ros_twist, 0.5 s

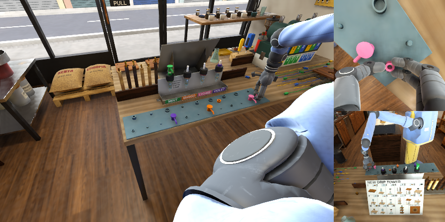R 261 -1019 812, 1 0 -100, 34 -94 0, 13, tips 0 -21 159, 15 14 160, -15 15 160. Base. Camera 111 -69 1374, 54 -52 -66, -70 -71 0

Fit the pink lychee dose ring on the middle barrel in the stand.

twist: {linear: {x: 0.053, y: 0.037, z: 0.185}, angular: {x: -0.02, y: -0.02, z: 0.74}}
gripper: {position: 0.000}
thumb: {thumb_x: 0.000, thumb_y: 0.006, thumb_z: -0.002}
index: {index_x: 0.000, index_y: -0.004, index_z: -0.001}
middle: {middle_x: 0.000, middle_y: -0.004, middle_z: -0.002}
cmd_vel: {linear: {x: 0.000, y: 0.000}, angular: {z: 0.000}}
